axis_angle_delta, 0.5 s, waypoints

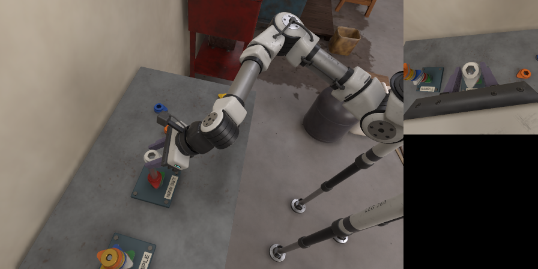R 705 429 195, 63 38 -67, 52 -85 1, 43. Base. Camera 448 601 753, 29 -46 -84, -82 -58 4

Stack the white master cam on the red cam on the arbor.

position: 0.2 1.1 -0.5; rotation: 0.18 0.05 0.98 2.7; gripper: 3.3
base: 0.0 0.0 0.0
